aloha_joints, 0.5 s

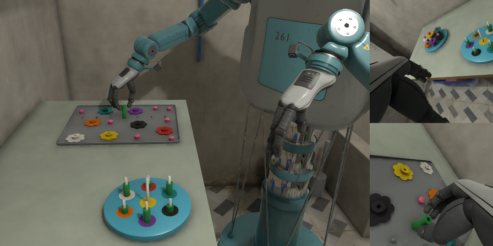R joints -39 51 27 108 46 -42 17, 320 -522 835, 0 0 -100, 97 -23 0, 25, tips 15 27 124, 24 67 125, 6 67 126. L joints 37 29 -47 139 17 -113 58, 388 132 990, 0 0 -100, -100 0 0, 96, tips 15 12 123, 21 -106 124, 4 -106 125. Torso joints 352. Base. Camera 931 357 1290, -65 -61 -44, -69 72 2
[0.654, 0.511, -0.814, 2.427, 0.301, -1.969, 1.019, 1.00, 0.015, 0.012, 0.123, 0.021, -0.106, 0.124, 0.004, -0.106, 0.125, -0.672, 0.883, 0.465, 1.888, 0.799, -0.731, 0.290, 0.26, 0.015, 0.027, 0.124, 0.024, 0.067, 0.125, 0.006, 0.067, 0.126, 0.352, 0.000, 0.000, 0.000]

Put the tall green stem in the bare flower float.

[0.654, 0.511, -0.814, 2.427, 0.301, -1.969, 1.019, 1.00, 0.015, 0.012, 0.123, 0.021, -0.106, 0.124, 0.004, -0.106, 0.125, -0.666, 0.880, 0.455, 1.879, 0.795, -0.724, 0.287, 0.16, 0.015, 0.032, 0.124, 0.024, 0.063, 0.125, 0.006, 0.061, 0.126, 0.352, 0.000, 0.000, 0.000]
